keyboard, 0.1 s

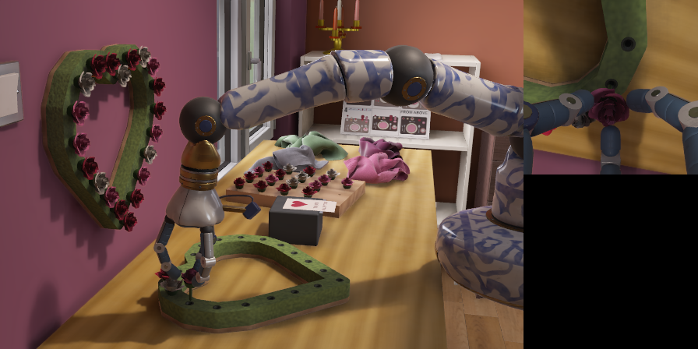R -111 436 974, -10 99 0, -44 -5 -90, 31, tips 0 -25 146, 21 12 146, -19 11 146. Base. Camera 529, 0 27 96, 100 -1 0

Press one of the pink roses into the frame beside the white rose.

> a1 f3 x15
